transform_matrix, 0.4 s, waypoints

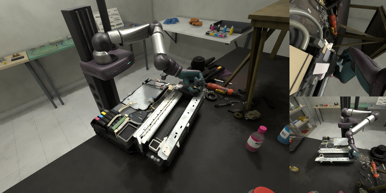R 630 83 124, 76 -36 -54, 41 91 -3, 3, tips 18 35 105, 18 62 107, 6 43 70, -10 41 63, -21 39 57. Base. Camera 804 -498 583, -53 57 -63, 78 61 -11
matrix: -0.507 0.410 0.759 0.630 0.198 0.912 -0.360 0.083 -0.839 -0.033 -0.543 0.124; gripper: 0.003; thumb: 0.018 0.035 0.105; index: 0.018 0.062 0.107; middle: 0.006 0.043 0.070; ring: -0.010 0.041 0.063; little: -0.021 0.039 0.057
base: 0.000 0.000 0.000

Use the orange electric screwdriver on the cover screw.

matrix: -0.506 0.410 0.759 0.627 0.198 0.912 -0.361 0.083 -0.839 -0.033 -0.543 0.140; gripper: 0.004; thumb: 0.018 0.033 0.106; index: 0.018 0.061 0.108; middle: 0.006 0.043 0.074; ring: -0.010 0.041 0.064; little: -0.021 0.039 0.058
